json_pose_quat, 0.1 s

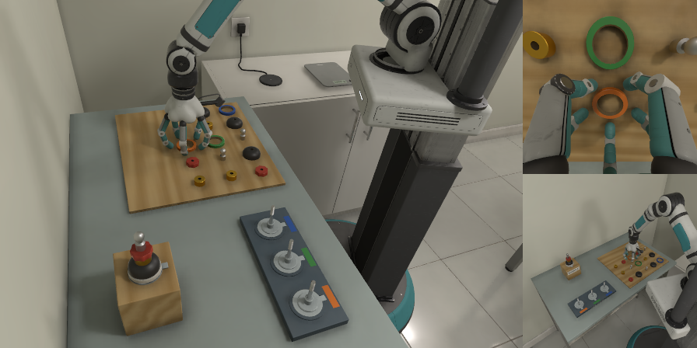R 614 106 27, 0 0 -100, 51 86 0, 71, tips 0 -42 147, 42 -14 146, 26 35 146, -26 36 147, -42 -13 147. Base. Camera 410 992 668, -2 -77 -64, -100 -5 8
{"arm": {"position": [0.614, 0.106, 0.027], "rotation": [0.002, -0.266, -0.964, 0.001], "gripper": 0.071, "thumb": [0.000, -0.042, 0.147], "index": [0.042, -0.014, 0.146], "middle": [0.026, 0.035, 0.146], "ring": [-0.026, 0.036, 0.147], "little": [-0.042, -0.013, 0.147]}, "base": [0.000, 0.000, 0.000]}

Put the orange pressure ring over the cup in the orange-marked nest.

{"arm": {"position": [0.614, 0.106, 0.023], "rotation": [0.001, -0.266, -0.964, 0.000], "gripper": 0.061, "thumb": [0.000, -0.036, 0.147], "index": [0.038, -0.013, 0.146], "middle": [0.024, 0.032, 0.146], "ring": [-0.023, 0.032, 0.147], "little": [-0.037, -0.012, 0.147]}}
